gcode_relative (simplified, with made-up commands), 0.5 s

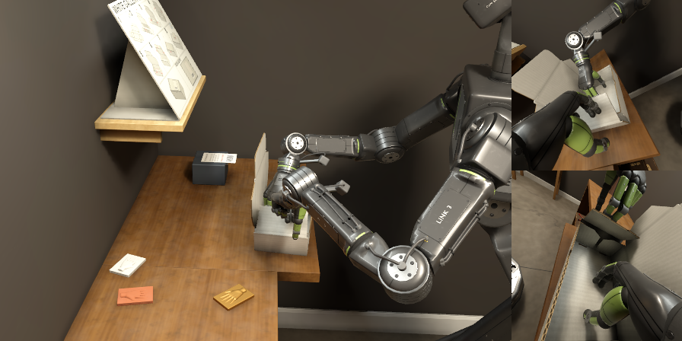R 512 -23 817, -6 2 -100, 16 99 0, 51, tips 15 13 124, 24 80 125, 6 78 125, -10 41 66, -22 39 59. L 449 145 905, 4 -12 -99, -42 90 -13, 48, tips 15 -15 125, 24 -77 125, 6 -78 125, -10 -40 66, -22 -39 60. Base. Camera 205 1295 1593, 26 -87 -42, -95 -30 3

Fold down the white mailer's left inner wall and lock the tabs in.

T1 G91 G1 X0.2 Y-0.4 Z-0.2 A0.0 B0.0 C0.0 S46.9
T1 M100 (thumb) -0.2 1.2 0.0
T1 M100 (middle) -0.3 2.3 0.7
T2 G91 G1 X18.4 Y-36.5 Z-21.3 A4.7 B-4.8 C-8.7 S48.3
T2 M100 (index) 0.0 -1.2 -0.1
